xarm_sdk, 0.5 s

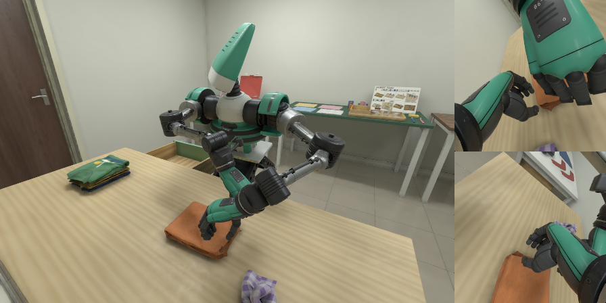R 471 257 872, -2 -10 -99, 14 98 -11, 30, tips 15 25 125, 21 69 126, 4 69 126, -13 70 122, -28 71 109. L 589 265 870, 2 -11 -99, -19 98 -11, 30, tips 15 -24 124, 21 -69 125, 4 -69 125, -13 -70 122, -27 -71 109. Base. Camera 948 515 1286, -78 -50 -38, -53 84 -1
right.set_servo_cartesian([471.4, 257.0, 872.4, -173.9, -0.3, 171.9])
right.set_gripper_position(263)
right.move_thumb(14.8, 24.7, 124.6)
right.move_index(21.0, 69.5, 125.5)
right.move_middle(3.7, 69.3, 125.7)
right.move_ring(-12.6, 69.7, 121.9)
right.move_little(-27.6, 71.3, 109.5)
left.set_servo_cartesian([588.7, 264.8, 869.9, -173.5, -0.2, -169.0])
left.set_gripper_position(266)
left.move_thumb(14.6, -24.1, 124.5)
left.move_index(20.9, -69.0, 125.4)
left.move_middle(4.1, -69.4, 125.3)
left.move_ring(-12.7, -69.7, 121.6)
left.move_little(-27.1, -71.3, 109.4)
base.move(0.0, 0.0, 0.0)

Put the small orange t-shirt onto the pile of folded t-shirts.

right.set_servo_cartesian([471.7, 257.3, 880.9, -174.7, -0.6, 171.4])
right.set_gripper_position(265)
right.move_thumb(14.9, 24.4, 124.6)
right.move_ring(-12.5, 69.7, 121.9)
right.move_little(-27.6, 71.5, 109.5)
left.set_servo_cartesian([589.7, 264.6, 878.9, -174.3, -0.3, -169.1])
left.set_gripper_position(268)
left.move_thumb(14.7, -24.0, 124.5)
left.move_index(20.9, -69.1, 125.4)
left.move_middle(4.2, -69.5, 125.2)
left.move_ring(-12.7, -69.8, 121.6)
left.move_little(-27.1, -71.5, 109.4)
base.move(0.2, 0.1, 0.0)
